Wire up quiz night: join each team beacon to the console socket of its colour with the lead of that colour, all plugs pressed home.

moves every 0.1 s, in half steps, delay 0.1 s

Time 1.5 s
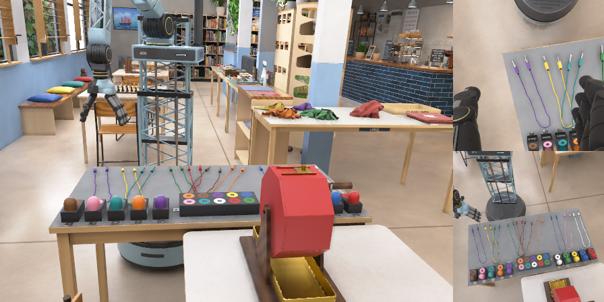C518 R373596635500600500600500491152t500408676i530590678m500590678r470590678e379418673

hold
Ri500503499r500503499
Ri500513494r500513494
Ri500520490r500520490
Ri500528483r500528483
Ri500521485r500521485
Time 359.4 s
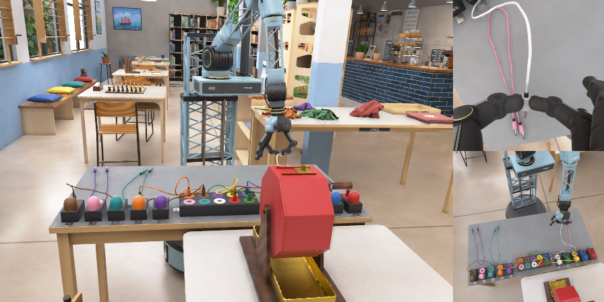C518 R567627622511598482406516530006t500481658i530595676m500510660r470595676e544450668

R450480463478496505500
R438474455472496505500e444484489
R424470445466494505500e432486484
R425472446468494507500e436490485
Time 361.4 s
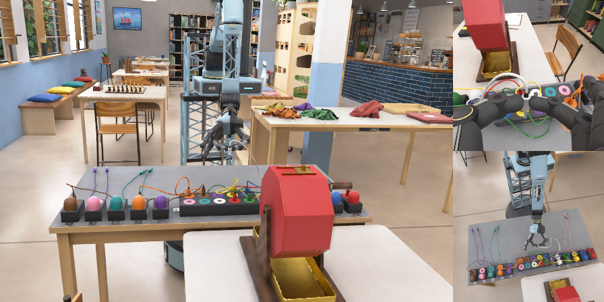C518 R508605561497548412400504506006t500481658i530595676m500510660r470595676e508459648

R469530407477500509500
R480554428478500507500e510598443
R491572450482500506500e516608445
R498582469485500505500
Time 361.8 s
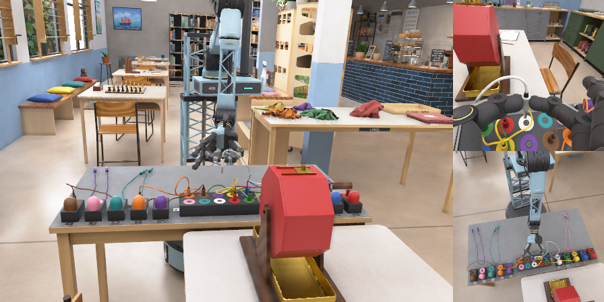C518 R502614546495535406400499505006t500481658i530595676m500510660r470595676e509478637

R503582481488500505500
R503574490490500505500
R504560493492500503500
R502534494
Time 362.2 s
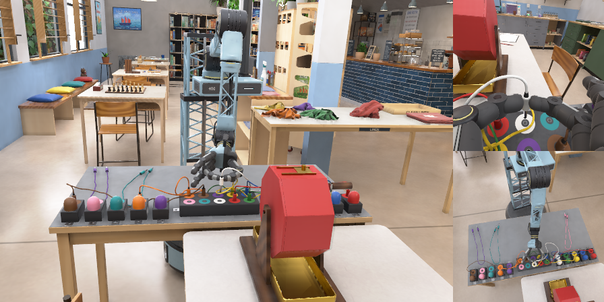C518 R503629543494528404400496505006t500481658i530595676m500510660r470595676e511496630

hold
R500500500
R499500502
hold
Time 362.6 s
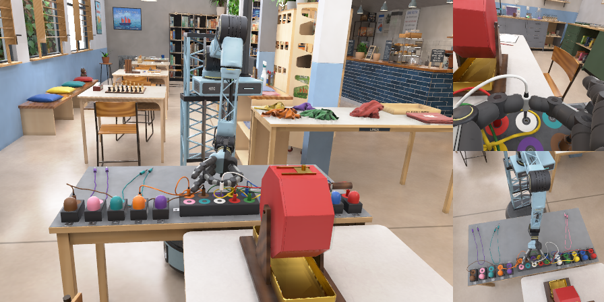C518 R503631542493527404400496506006t500481658i530595676m500510660r470595676e511498629

hold
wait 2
R499498502
hold
hold
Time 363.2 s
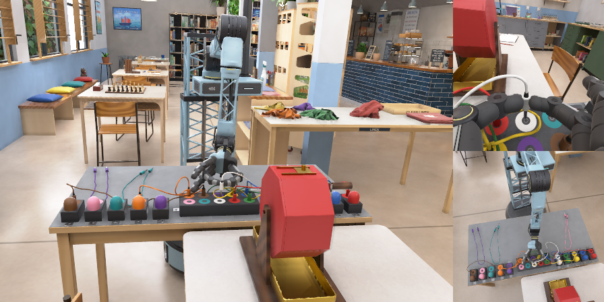C518 R502630542493527404400496506006t500481658i530595676m500510660r470595676e511498629

hold
R497510497t500508497i500503499m500489494r500502499
R495520496t500515492i500506497m500478486r500506497
R495526496t500522486m500467475
R498526499t500525484i500501499m500465471r500501499
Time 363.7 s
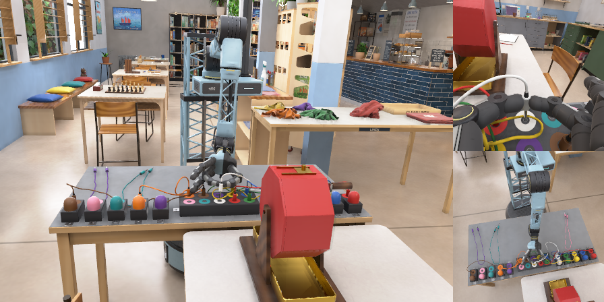C518 R502633542493527404400496506006t500481658i530598675m500510660r470598675e510501628

R499526502t500525483i500497501m500464470r500498501e508528494
R499528502t500526482i500496502m500464470r500496502
R499522502m500463469
Ri500498501
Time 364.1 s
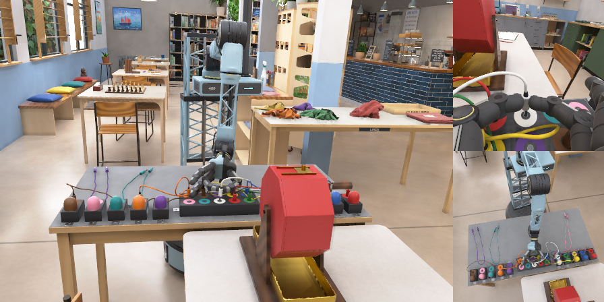C518 R502637541493527404400497506005t500481659i530597675m500510660r470597675e511505627

hold
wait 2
R500508503t500524483i500502499m500467474r500501499
R500506503t500513490i500513493m500484487r500513493
Rt500498498i500520488m500506498r500520488
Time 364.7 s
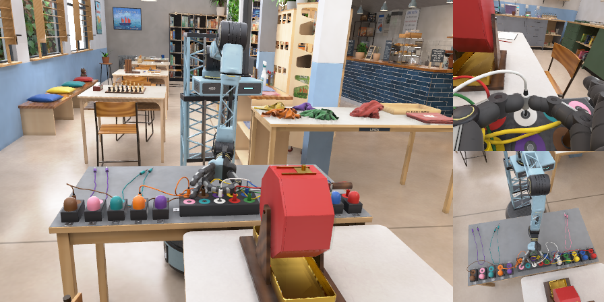C518 R502637541493527404400497506005t500481660i530596675m500510660r470597675e511504627

R499504502t500492500i500522486m500514500r500518489
Rt500490501i500518487m500516501r500513491
Rt500489501m500515501r500516489
R497504503t500489502m500511501r500518486
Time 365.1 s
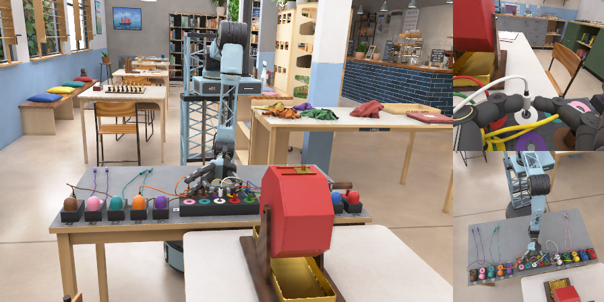C518 R502637541493527404400497506016t500480657i530619661m500519659r470608669e511504627

R497504503500502503500t500488502m500508501r500520484
R497500500509512502500t500487503i500501499r500523481
R496498499514524502500t500486503r500524480
R497496497520534501500t500485504m500503501r500526477
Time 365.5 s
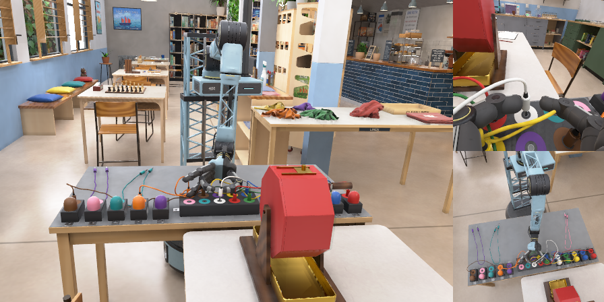C518 R502637541492529405400498507024t500479655i530624657m500527660r470608669e511503628

R498496499523538504500t500485505r500533470
R500494500525542505500t500485505m500500501r500536467
R500494500525544505500t500487505m500497500r500540464
R499490504524546502500m500495499r500543460
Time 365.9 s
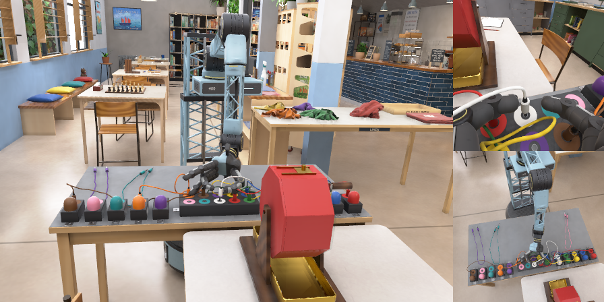C518 R501636540479541411402497522033t500473656i530624657m500529661r470602673e514496630

R497488503526548504500t500490504r500545456
R496492505527548505500t500494503r500546454
R496490499525544505500t500498502m500499500r500520477
R502492494524540502500t500502500r500495506e525500505
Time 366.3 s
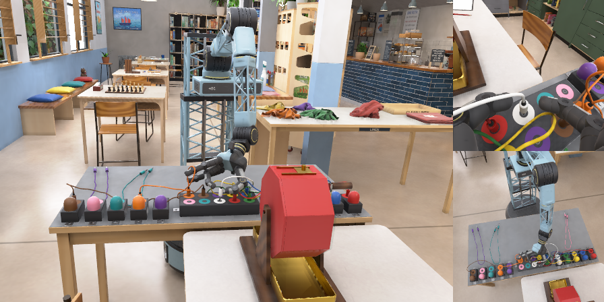C518 R501635541460554426410493544037t500464660i530624657m500525660r470637644e521490633

R504492495523536501500t500504500i500501499r500491510e506504500
R504494498516524500500t500506499r500490511
Rt500506499i500502499r500492508
Rt500506498i500503498
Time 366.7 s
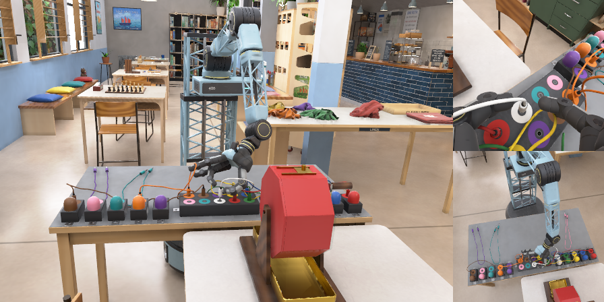C518 R501634541445563445422486561033t500468660i530623658m500524660r470628654e523490634

Rt500505498
R499498502t500504498
Rt500503498i500503498
Rt500503499
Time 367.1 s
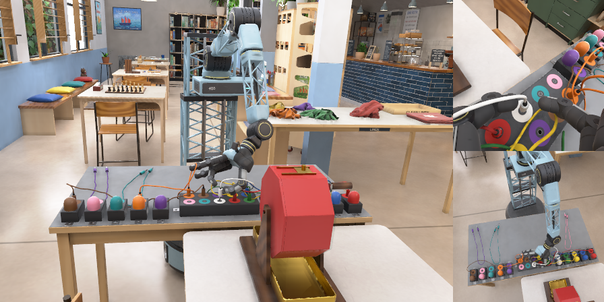C518 R501634540445563446422485561028t500473658i530624658m500524660r470625657e523490634

hold
R500498500t500501500
Ri500503497
R500498500502500501500
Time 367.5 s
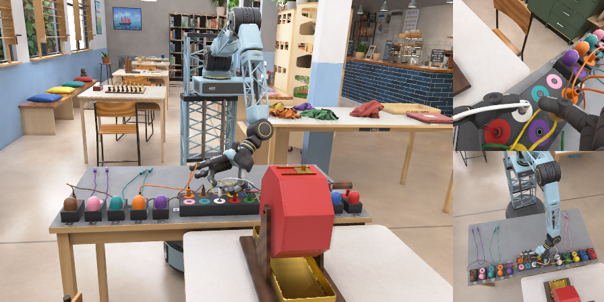C518 R501634540445563446422485561026t500475658i530624658m500524660r470625657e523490634

Rt500499500i500504496
hold
Ri500505495
Rt500499500
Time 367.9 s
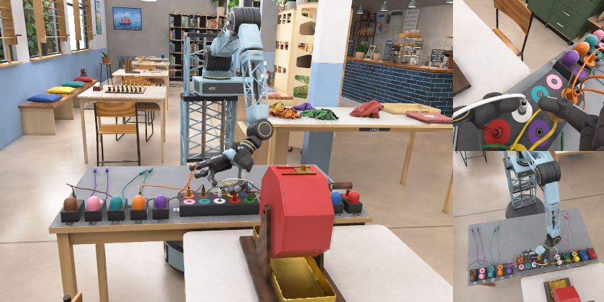C518 R501634540445564446422485561026t500475658i530624658m500524660r470625657e523490634

R500500500t500503500i500502498m500497500
R501500496t500505500i500501499m500495500
R501500496
R501500496m500495500
Rt500503500m500495500
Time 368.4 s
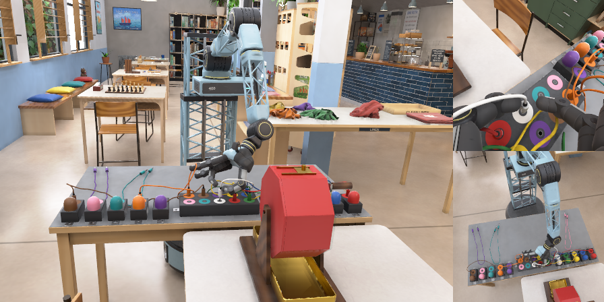C518 R501634540445564446422485561018t500479658i530623659m500520660r470625657e523490634

R500500500m500495500
R499502502t500503500m500495500
Rt500504500m500495500
R500504500t500504500m500495500
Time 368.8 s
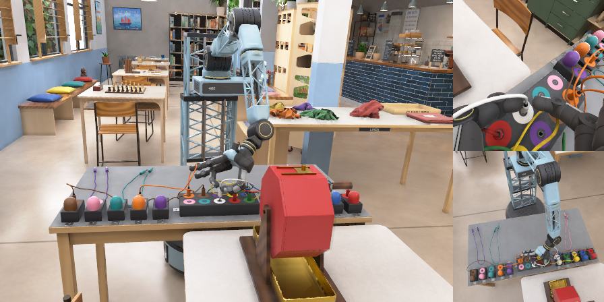C518 R501634540445563446422484561011t500481658i530623659m500515660r470625657e523491634

Rt500504500m500495500
R499508502t500499500m500495500
R497516503t500507496i500500499m500488493r500497502
R495526503t500517489i500497503m500475482r500493506
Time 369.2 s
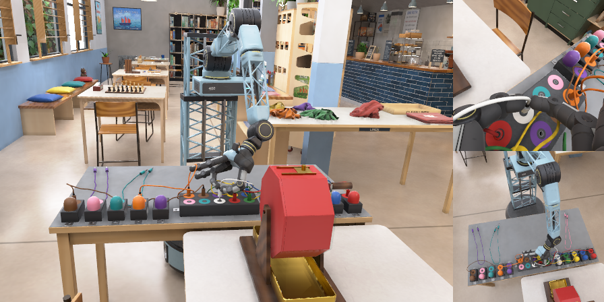C518 R501635540445563446422485561004t500483658i530623659m500510660r470624657e523492633

R495532503t500525483i500494505m500466471r500493506
R495534503i500492506m500467473r500492506
R498542506t500521487i500492506m500468475r500492506
R501546508t500518490i500492506m500469477r500492506
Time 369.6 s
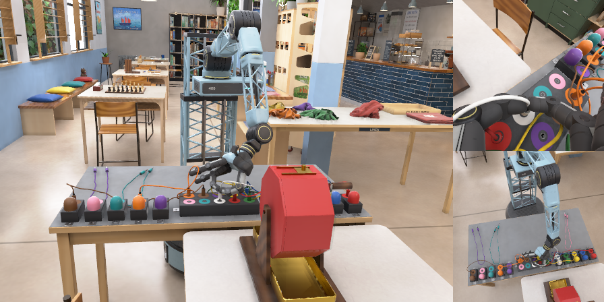C518 R500637539445563445423486562000t500489653i530615665m500507656r470616664e523494632

R501544511i500492505r500492505
Rt500517493i500495503r500492505
Rm500470479r500492505
Ri500496502r500492505
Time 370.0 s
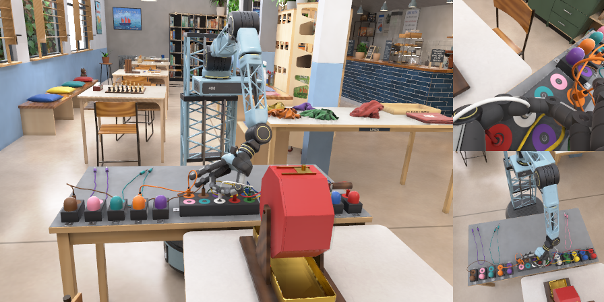C518 R500637538446564446422487562000t500490651i530606671m500507655r470606671e522494632

R501542514t500516493i500495503r500493504
R503528515t500511496i500501499m500477486r500501499
R506512518t500501503i500513491m500494498r500514491
R505504515t500492505i500515489m500509503r500516490
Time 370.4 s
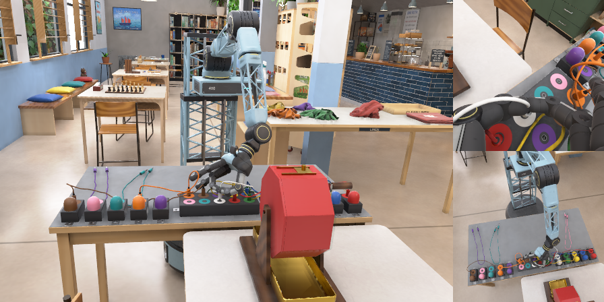C518 R500637539446565446422487562000t500489653i530604672m500507656r470601674e522493633

R505502512t500491504i500516488m500511503r500516489
R505502510t500491503i500515488m500511502r500514489
Rt500494503i500510492m500506502
Rt500496502i500503497m500502501
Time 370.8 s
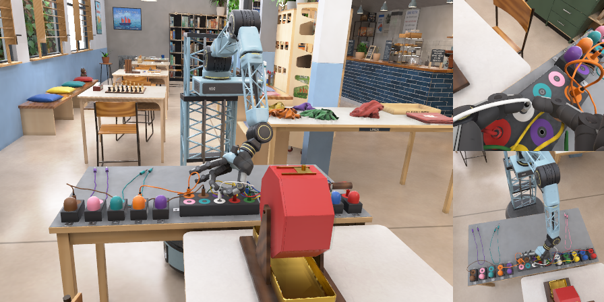C518 R501637541445564446422485561015t500480658i530625657m500518660r470621660e523492633

R497502500i500499501m500499500
hold
Rt500505500m500497500
Rt500507499i500499501m500495500
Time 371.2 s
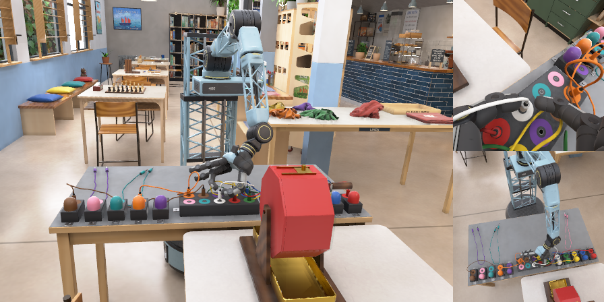C518 R501637541445564446422485561018t500477659i530626656m500518660r470624657e523492633

R500502500m500495500
R502504501t500500499m500495500
R502506501m500495500
R499506502m500495500
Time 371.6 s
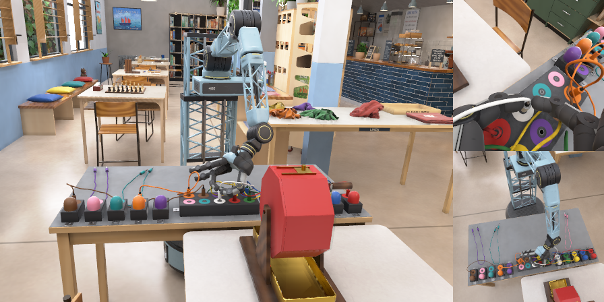C518 R501637541445564446423485561008t500481658i530625657m500513660r470625657e523493633

R499508502t500503498m500495497
R500516500t500514493i500497503m500481488r500495505
R500524500t500522487i500493506m500470477r500493506
R502530501t500524485i500491508m500466473r500493506
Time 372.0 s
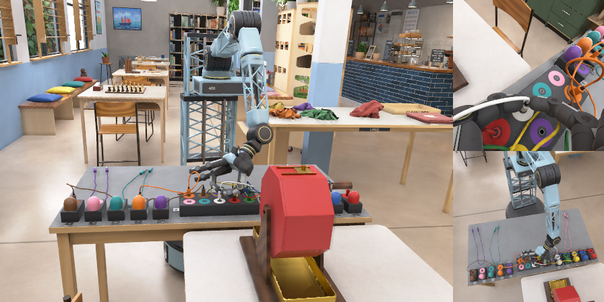C518 R501638540445563446423485562005t500482657i530623658m500510659r470623659e523494632

R500532503i500492506r500492506
R500524503t500524485i500492506r500492506
Ri500493505r500492506
Rt500524484r500492505
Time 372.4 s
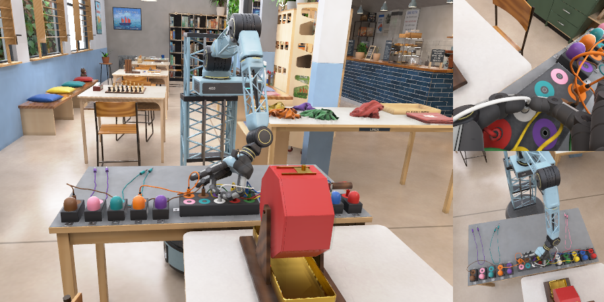C518 R501641540445563446423485562005t500483657i530610669m500511659r470613667e524496632

Rm500465472r500492505
Rt500523485i500503498m500465473
R500508503t500516494i500505496m500474487r500502499
R500500503t500493512i500514490m500503510r500512491
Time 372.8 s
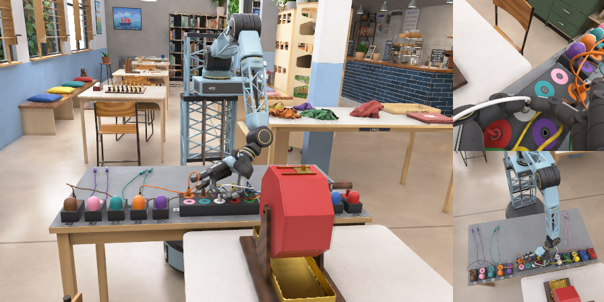C518 R501640540445564446423485562004t500483657i530607671m500511659r470605672e524496632

R500496503t500473517i500512491m500527516r500514490
R497496500t500465516i500511492m500539516r500514489
R496496499t500467509i500505496m500536510r500511492
R499488502t500476502i500505496m500517503
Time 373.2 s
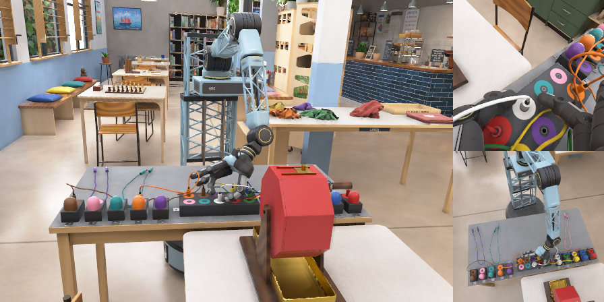C518 R501640541445564446423485561058t500458675i530617664m500539677r470620661e523495632

R503486503t500488499i500506494m500503500
R504486501t500497497i500506495
R504486501t500504497i500504496
R503486503t500507497i500505496
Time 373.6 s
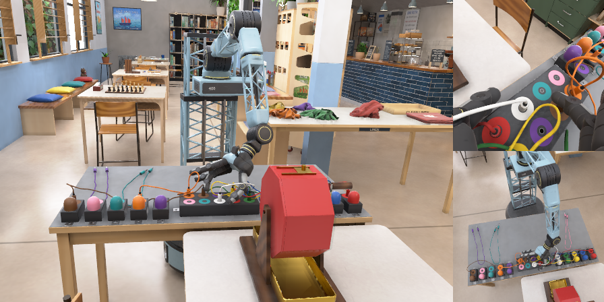C518 R501637541445563446422485561083t500442675i530621660m500548678r470624657e524492633

R503486503t500508498i500504496
R503488503t500507499i500503497
R503488503t500505500i500501499
R503488503t500504501
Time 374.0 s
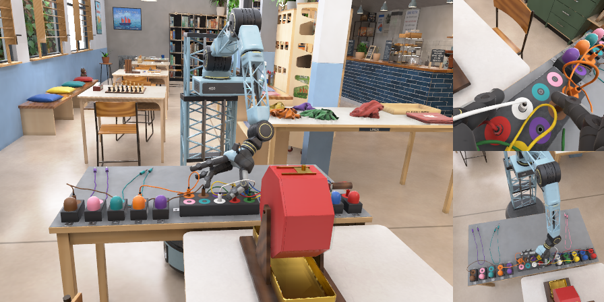C518 R502635541445563446422485561075t500450673i530624657m500548678r470624657e524491634

R502490501
Rt500501502
hold
Rt500499502
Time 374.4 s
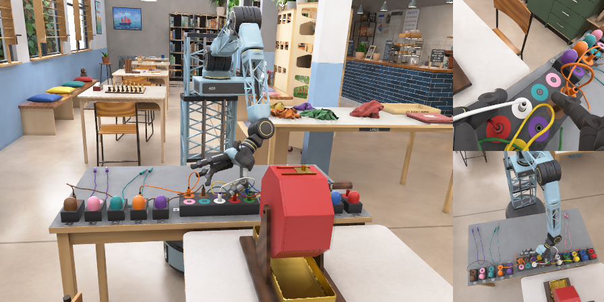C518 R502633542445563446422484561071t500453675i530625657m500548678r470624657e524489634

Rt500498501
Rt500498501
Rt500498501
R502500501t500498501
R511498512t500498500
R526494525
R535492533
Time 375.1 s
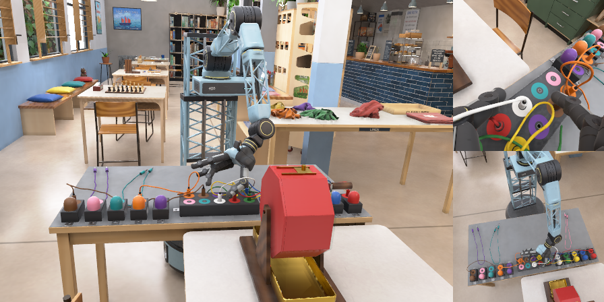C518 R504633544445563446422485561074t500450676i530625657m500548678r470624657e525488635

R538492535t500499500
R534494534
R528494529
R518496518
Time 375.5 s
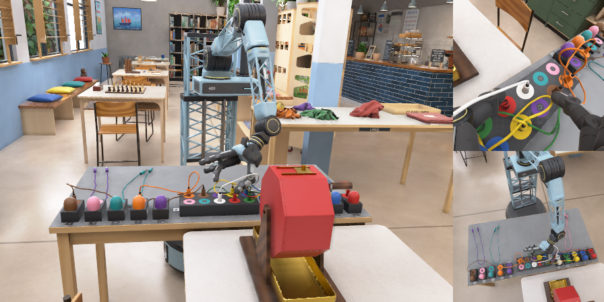C518 R511631550444563446423485562075t500450676i530625657m500548678r470624657e529485637

R511498509
hold
hold
Rt500500499
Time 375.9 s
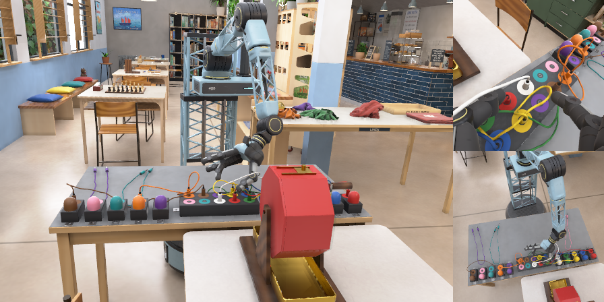C518 R511631551444563446423485562075t500450676i530625657m500548678r470624657e529485638

hold
hold
hold
hold
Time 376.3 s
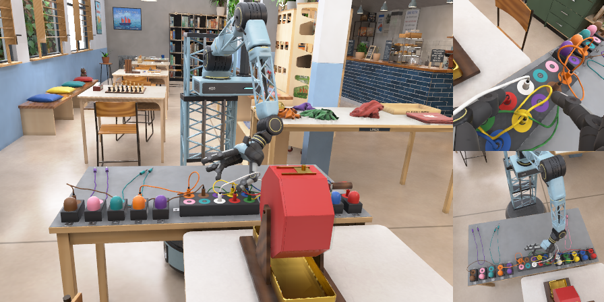C518 R512631551444563446423485562074t500450676i530625657m500548678r470624657e529485638

hold
R506496505
R517476517506496500500
R527450533513494500500
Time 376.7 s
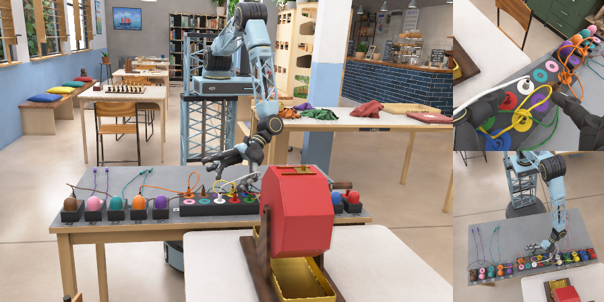C518 R513630552445564447423484561075t500450676i530625657m500548678r470624657e529483638

R511434549518490494500
R479438558522484487500
R429464555520480480500
R399490547517478477500
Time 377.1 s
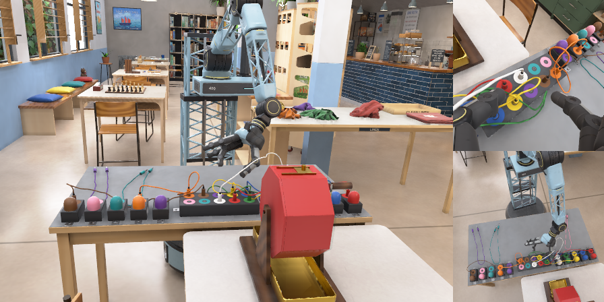C518 R510618562455574450415483551075t500450675i530625657m500548678r470624657e519465646

R394508541512480476500e401450517
R406508535511482478500e410462515
R416508533511484481500e405472513
R423506531509486484500
